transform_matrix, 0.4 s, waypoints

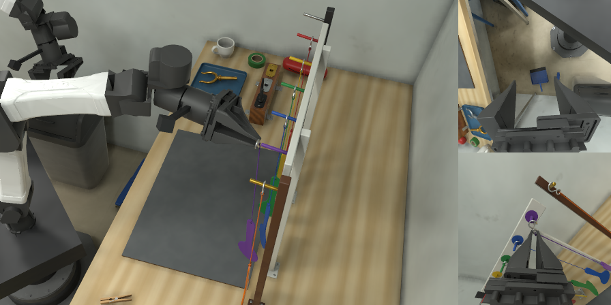R 463 -661 491, 56 -83 -10, -42 -18 -89, 9. L 278 34 111, -1 -38 -92, -62 73 -30, 75. Camera 136 -1046 1080, 37 51 -78, 84 -54 4
right matrix: -0.720 -0.416 0.556 0.463 -0.535 -0.177 -0.826 -0.661 0.442 -0.892 -0.095 0.491; gripper: 0.009
left matrix: -0.786 -0.619 -0.008 0.278 -0.569 0.728 -0.383 0.034 0.242 -0.296 -0.924 0.111; gripper: 0.075

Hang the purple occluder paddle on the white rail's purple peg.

right matrix: -0.725 -0.407 0.555 0.468 -0.530 -0.183 -0.828 -0.670 0.439 -0.895 -0.083 0.495; gripper: 0.000
left matrix: -0.785 -0.619 -0.007 0.279 -0.570 0.727 -0.383 0.034 0.242 -0.296 -0.924 0.111
